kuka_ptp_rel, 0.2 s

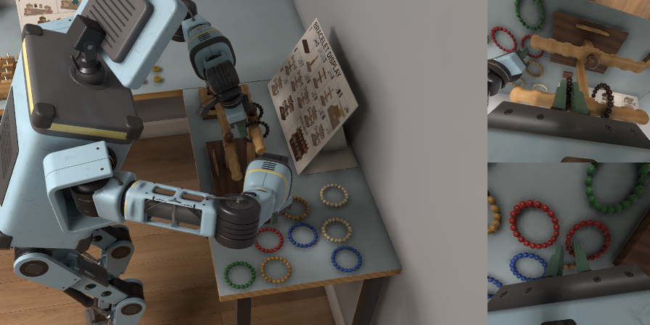R joints 118 37 -115 97 -90 67 -144, 511 -201 22, 0 0 -100, -40 92 0, 20. L joints 119 11 -85 100 -101 93 -99, 481 -24 203, 26 -4 -97, 11 99 -1, 10. Torso joints 418. Base. Camera 92 -1253 1481, 21 64 -74, 96 -29 1

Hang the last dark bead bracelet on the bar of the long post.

R: PTP_REL {A1 -0.68, A2 -0.28, A3 -0.34, A4 -0.17, A5 -1.11, A6 -0.67, A7 0.57}
L: GRIP(0.1)
